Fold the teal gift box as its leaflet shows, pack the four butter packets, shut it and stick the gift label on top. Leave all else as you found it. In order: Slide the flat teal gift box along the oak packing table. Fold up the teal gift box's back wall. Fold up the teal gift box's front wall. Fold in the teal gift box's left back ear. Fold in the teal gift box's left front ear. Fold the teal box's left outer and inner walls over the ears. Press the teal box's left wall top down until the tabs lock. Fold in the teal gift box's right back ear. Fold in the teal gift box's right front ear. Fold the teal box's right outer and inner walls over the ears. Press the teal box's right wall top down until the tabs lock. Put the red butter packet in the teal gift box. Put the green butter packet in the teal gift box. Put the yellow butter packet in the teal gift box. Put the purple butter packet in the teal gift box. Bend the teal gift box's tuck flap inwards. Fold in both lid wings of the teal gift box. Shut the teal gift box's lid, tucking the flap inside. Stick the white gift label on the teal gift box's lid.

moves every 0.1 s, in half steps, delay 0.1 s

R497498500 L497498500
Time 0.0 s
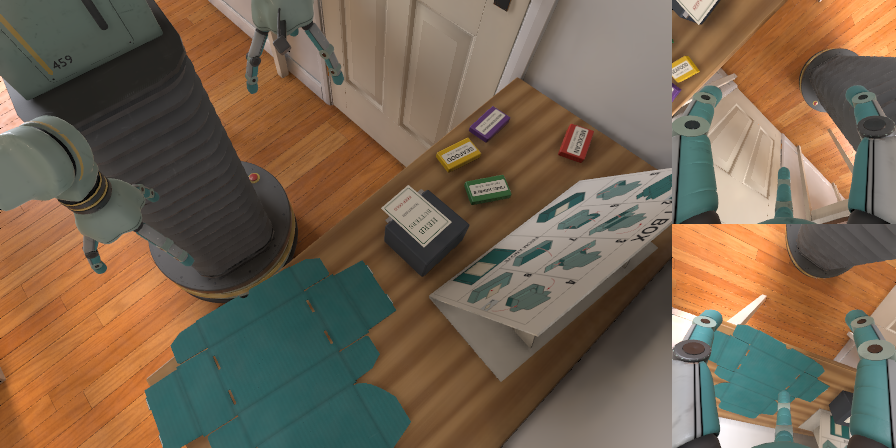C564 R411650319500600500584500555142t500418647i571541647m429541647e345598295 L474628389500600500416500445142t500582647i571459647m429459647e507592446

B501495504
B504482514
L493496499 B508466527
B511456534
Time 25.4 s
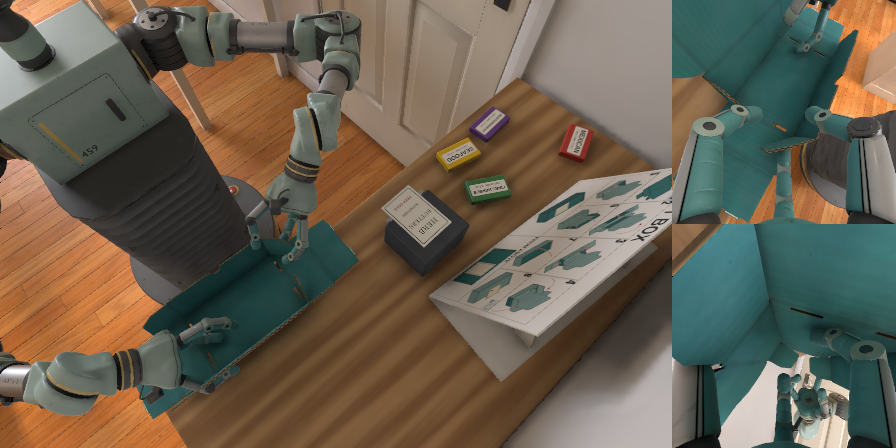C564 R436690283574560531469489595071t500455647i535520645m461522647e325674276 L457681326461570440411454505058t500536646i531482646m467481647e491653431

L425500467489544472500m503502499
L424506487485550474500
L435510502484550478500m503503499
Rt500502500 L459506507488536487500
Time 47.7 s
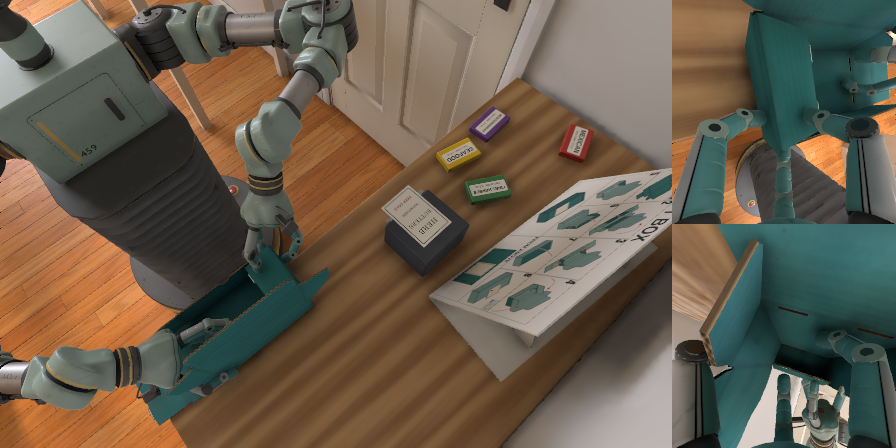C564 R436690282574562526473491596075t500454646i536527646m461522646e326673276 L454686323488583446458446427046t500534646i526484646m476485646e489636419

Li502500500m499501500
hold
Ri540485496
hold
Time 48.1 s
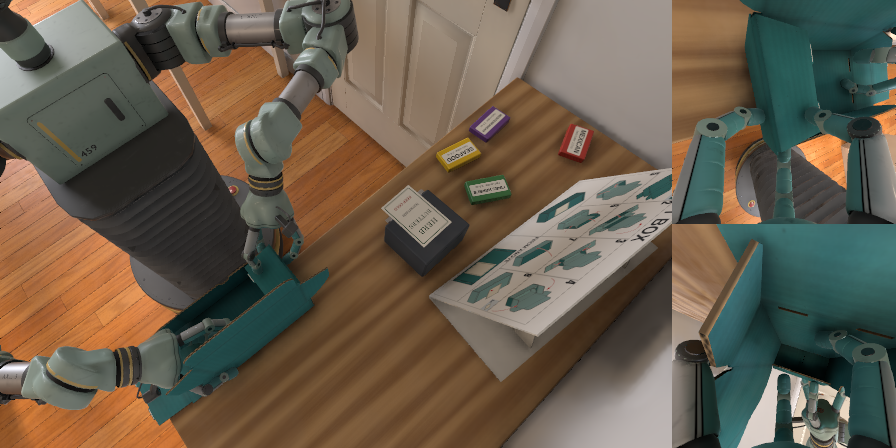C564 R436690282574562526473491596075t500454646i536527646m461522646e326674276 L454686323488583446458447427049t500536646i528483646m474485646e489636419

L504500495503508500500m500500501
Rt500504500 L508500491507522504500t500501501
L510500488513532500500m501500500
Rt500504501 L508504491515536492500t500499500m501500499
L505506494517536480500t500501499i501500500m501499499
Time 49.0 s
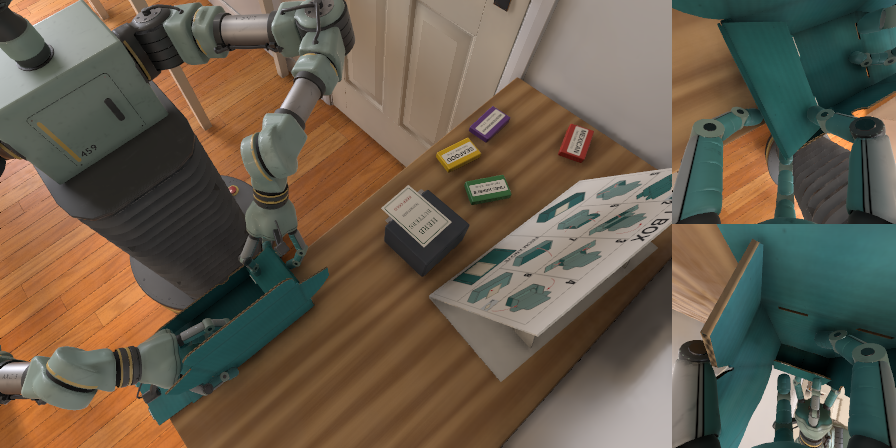C564 R436690282574562526473491596074t500455647i536527646m461522646e326674276 L456687322485591461432462437056t500538646i529480646m469485646e487631411

Rt500504499 L508518494522530466500t500510500i512497500m491490500
L509518492518524470500t500510500i512497500m492490500
Lt500506500i509498500m496495500
Rt500503499 L504504498505506491500t500501500i502500500m501500500
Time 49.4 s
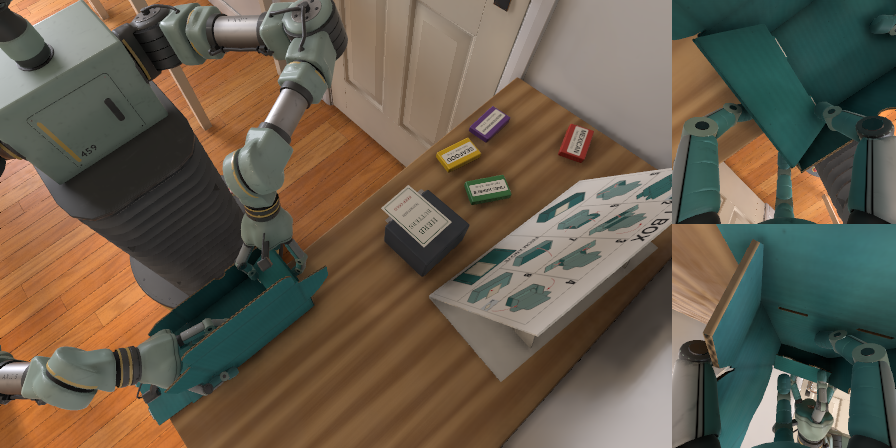C564 R436690282574562526473491596074t500456647i536527646m461522646e326674276 L457690322497596473417483446076t500548646i539477646m461478646e483625403

Lt500492500i490506499m509506499
L500500500t500491500
Rt500503499 Lm507505499
Lt500493499i493505499m505503499
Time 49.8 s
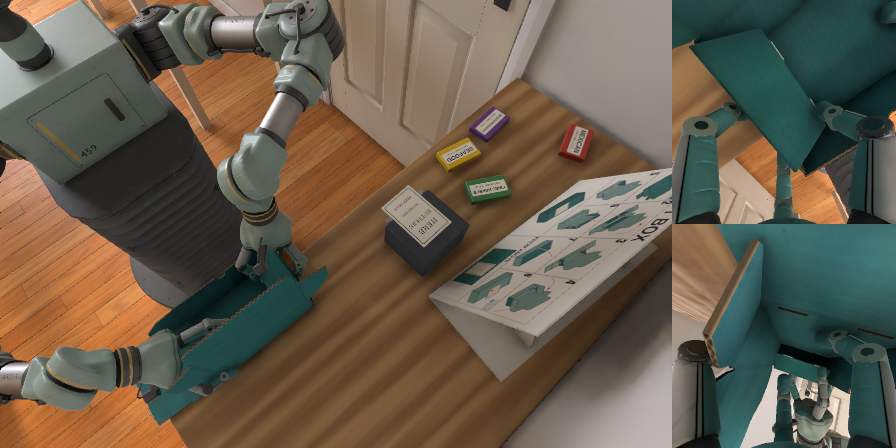C564 R436690282574562527473491596074t500455646i536527646m461522646e326674276 L457691322500597475415487448069t500547646i536478646m466480646e482624401

Rt500502500 Lt500493499i493505499m504502500
L502502501t500493499m503502500
L500504503t500493499i494506499m503502500
Lt500493499
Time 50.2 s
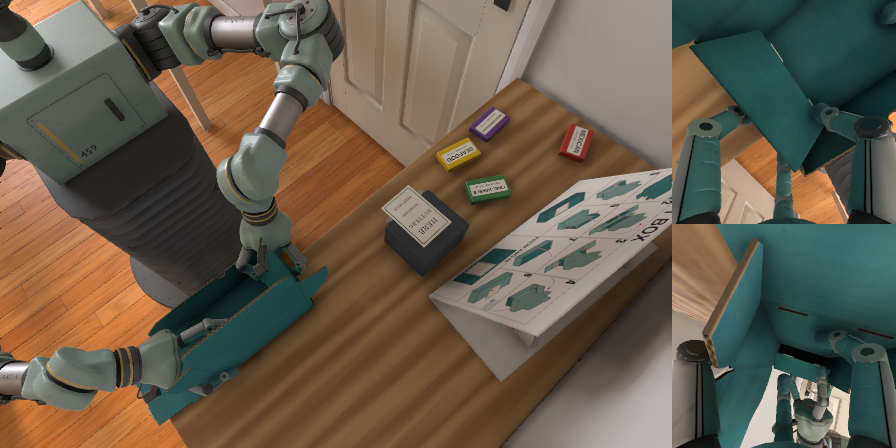C564 R436690282574562527473491596074t500455647i536527646m461522646e326673276 L457691322500597475416487448060t500543646i532479646m471483645e482624401

Lt500494500i497505500m500500501
Lt500496500i499503500m498499501
Li500503500m497499501
Lt500497500i500503500m497498501
L502504501501502498500i501502500
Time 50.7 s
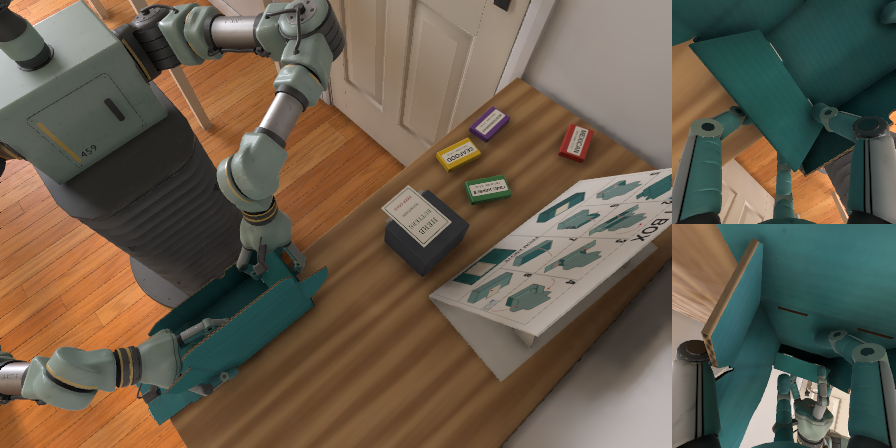C564 R436690282574562527473491596074t500455647i536527646m461522646e326673276 L457691322500597475416487448060t500543647i531479646m470483646e482624401

L503508500507502492500t500498500i502502500m497498500
L503512500512504486500t500496500i503501500m496498500
L503514500514504483500t500495500i504501501
L504516501516502482500t500498500i501502500m501501500
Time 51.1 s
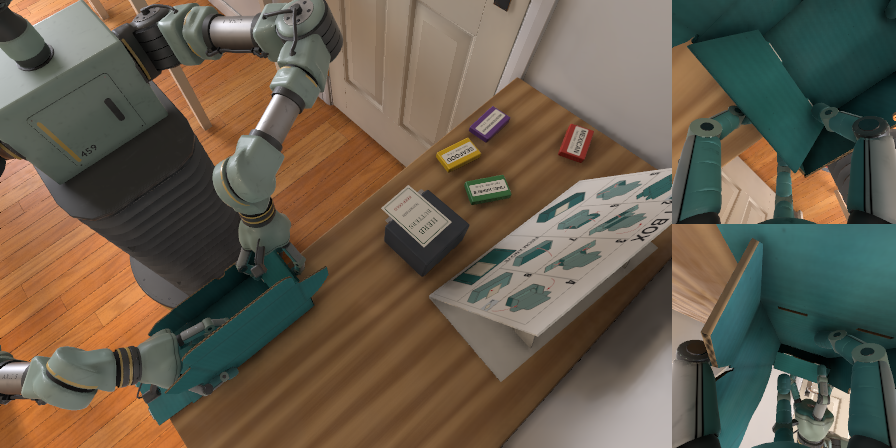C564 R436690282574562526473491596074t500455647i536527646m461522646e326674276 L457691322504597478415492449064t500544647i532479646m467481646e481623400

L504518501513498485500t500494499i494506498m509505498
L506518502512496486500i493507498
L505516504510494488500
Ri540485497 L505508504509494489500t500489499i495506499
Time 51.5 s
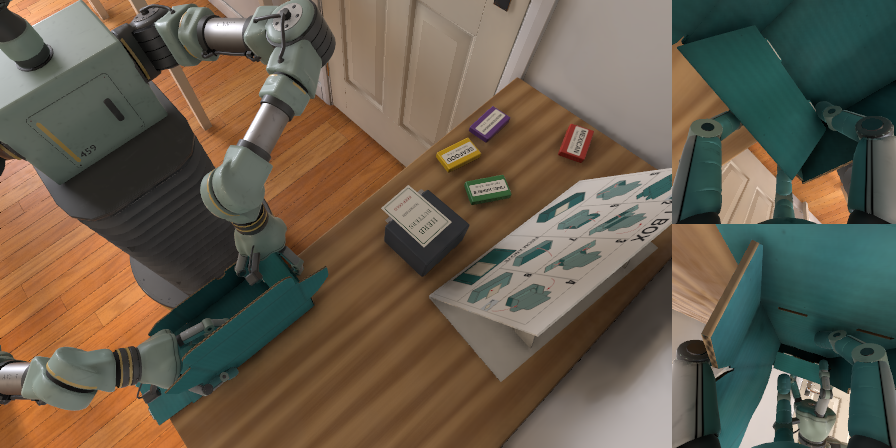C564 R436690282574562527473491596074t500455647i536527646m461522646e326674276 L457693322512598484415502448059t500547647i529480645m474485645e478621395

L505502504508494491500t500488499i495506499m503502500
L505502504507492492500t500487498i494506498m504502499
Ri540485496 L505502504504492493500t500487498i494506498m504503499
L505502504504492493500t500486498i494507498m504503499
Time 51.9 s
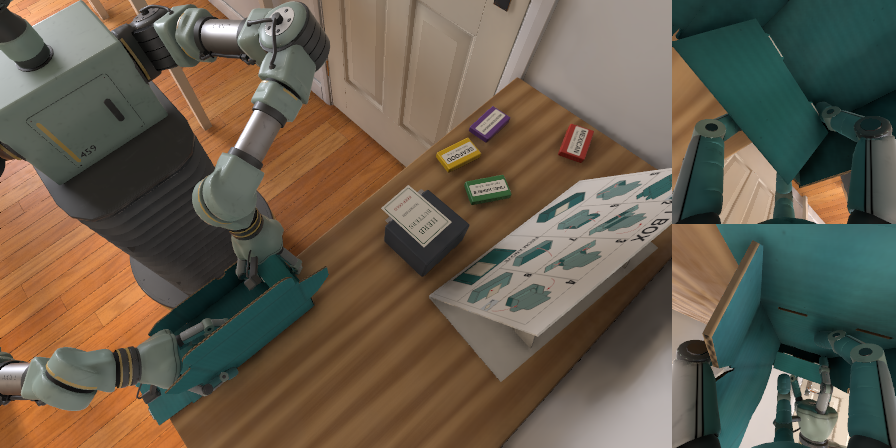C564 R435690282574562527473491596074t500455647i535527647m461522646e326674276 L457694322517598489417508445054t500546647i526482645m477486644e476619391

L507502504502494494500t500486498i494507498m504503498
Ri541485496 L507502504503492497500t500485498i494507498m505504498
Ri541486495 L507502504501492498500t500484497i494507497
L507502504501492498500t500483497i494507497m505505498
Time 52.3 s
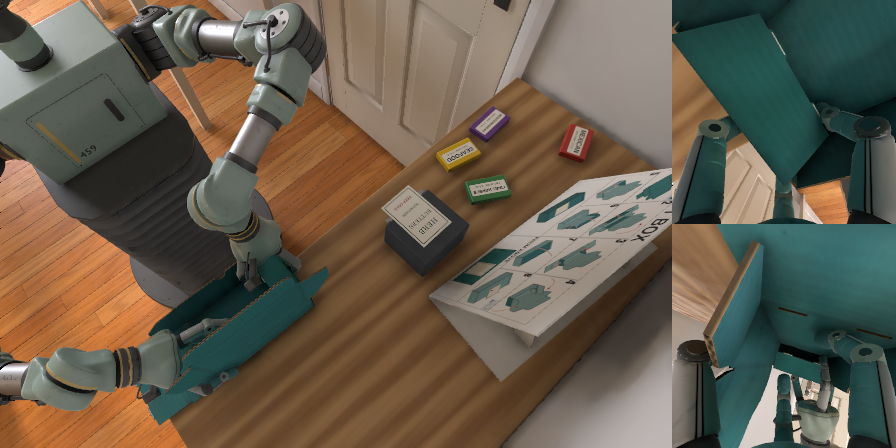C564 R436690282574562527473491596074t500455647i535527647m461522646e326673276 L457694322520597491420511441048t500544647i523484644m479487644e474618389

L509502505500492497500t500483496i493507497m505506497
L509502505500492497500t500482496i493507497m506507497
Ri542486495 Lt500482496i493507497m506508497
Lt500481496i493507497m506509497
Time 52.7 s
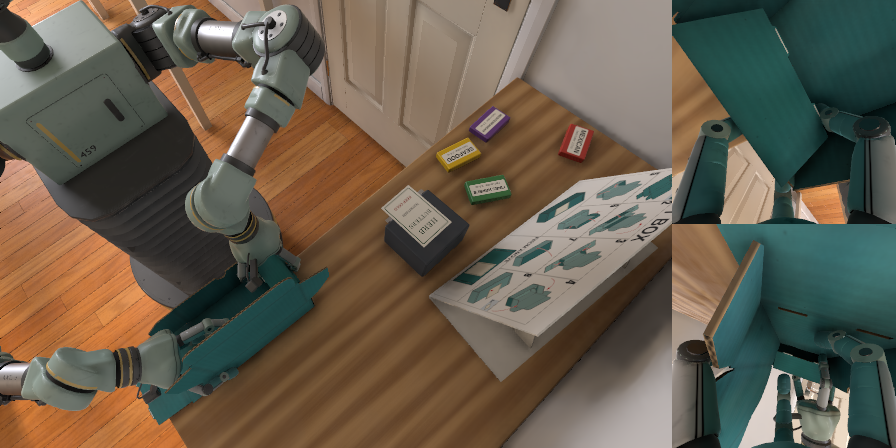C564 R436690282574561527473491596074t500455647i535527647m461522646e326674276 L457694323522597492422513439044t500543646i520486644m481487643e474618389

Lt500480495i493507496m506510496
Lt500479495i492508496m506511496
L509500502t500478495m507512495
Ri543487494 L509500502497498503500t500477494i492509495m508513494
L510498503488500511500
L512496508479502519500t500476493i491510494m509515493
